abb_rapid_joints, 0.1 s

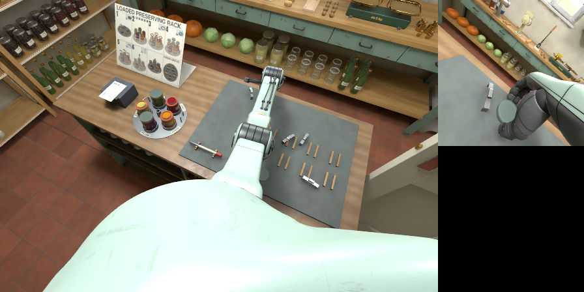R joints 35 48 41 -1 -51 2, 733 -445 28, 0 0 -100, 80 -60 0, 59, tips 19 16 149, 31 94 150, 8 94 150, -13 48 80. Torso joints 653. Head -17 60. Camera 93 -19 796, 48 -14 -87, -29 -96 0
MoveAbsJ [35.5,47.9,40.5,-1.0,-51.4,1.8], vmax, fine, tool0;
g_MoveTo 59.0;
Set_thumb [19.3,15.9,148.9];
Set_index [30.7,93.9,150.1];
Set_middle [8.4,94.0,149.7];
Set_ring [-13.2,48.2,80.0];
Set_torso [653.0];
Set_head [-16.6,60.2];

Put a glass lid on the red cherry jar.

MoveAbsJ [35.5,47.9,40.2,-1.1,-50.9,1.8], vmax, fine, tool0;
g_MoveTo 39.8;
Set_thumb [19.3,20.3,148.9];
Set_index [30.7,88.9,150.1];
Set_middle [8.3,89.0,149.7];
Set_ring [-13.2,48.6,79.8];
